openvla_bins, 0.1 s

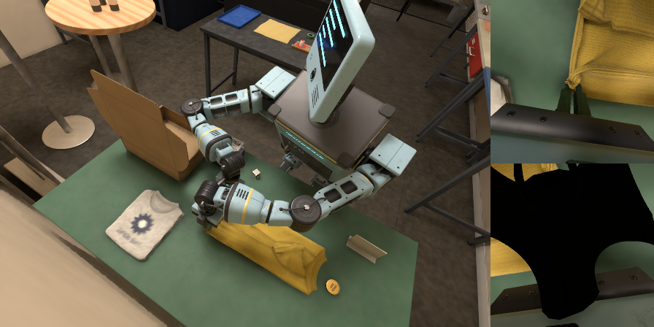R -71 143 981, -12 70 70, -86 -43 29, 6. L -146 245 898, -12 70 71, 85 43 -29, 7. Base. Camera 900, 10 -58 -81

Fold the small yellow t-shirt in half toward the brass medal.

128 128 128 128 128 128 8 128 128 128 128 128 128 10 128 128 128
